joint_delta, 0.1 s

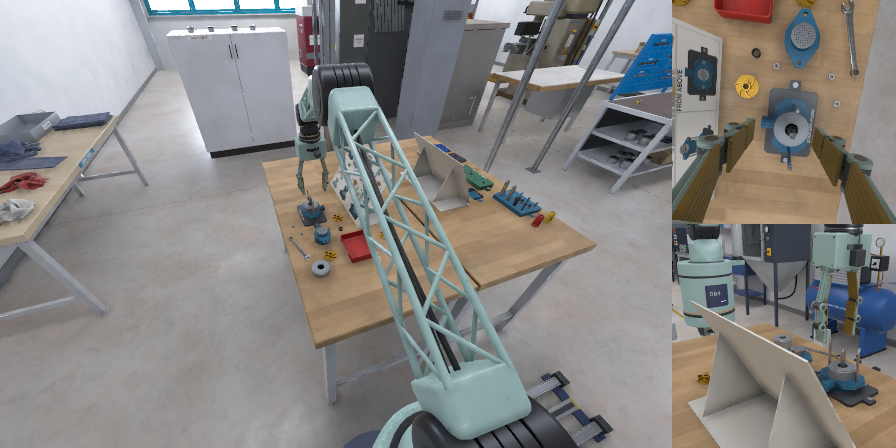R joints 4 64 54 0 63 -2, 1064 -65 171, -2 0 -100, 2 100 -1, 90. Torso joints 281. Camera 59 182 858, 70 -25 -66, -34 -94 0

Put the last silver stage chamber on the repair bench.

R492517478504496497500
